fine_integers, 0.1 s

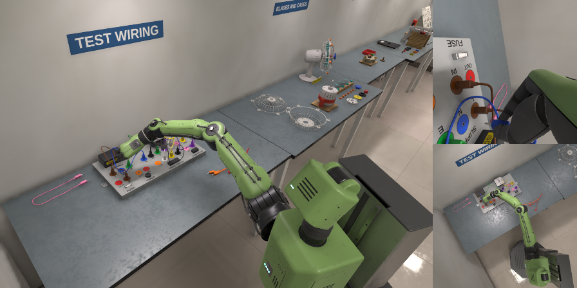R 479 -717 103, 52 -46 -72, 72 69 8, 0, tips 17 36 124, 16 57 125, 6 45 62, -10 43 56. Base. Camera 464 313 957, -31 -73 -61, -94 32 9
47855,-71704,10267,9736,21868,-2850,0,1674,3633,12405,1642,5690,12528,646,4478,6219,-1005,4328,5565,0,0,0

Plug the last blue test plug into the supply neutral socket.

47890,-71658,8086,9799,21612,-3360,0,1924,6083,11406,2070,3239,11376,643,4483,6217,-1004,4336,5568,0,0,0
